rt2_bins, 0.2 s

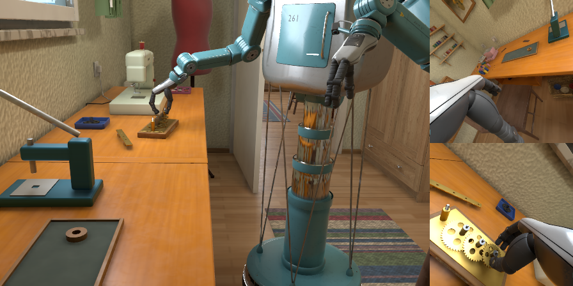R 289 -554 73, 0 0 -100, 66 -75 0, 27, tips 15 26 124, 24 68 126, 6 67 125. L 407 318 269, 0 0 -100, -98 -19 0, 96, tips 15 12 123, 21 -106 124, 4 -106 125. Base. Camera 1171 758 413, -64 -71 -29, -75 66 2

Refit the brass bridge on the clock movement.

0 141 133 146 128 128 137 159 128 124 128 128 132 127 129 133 128 128 128 128 128 128 128 0 128 128 128 128 128 128 128 128 128 128 128 128
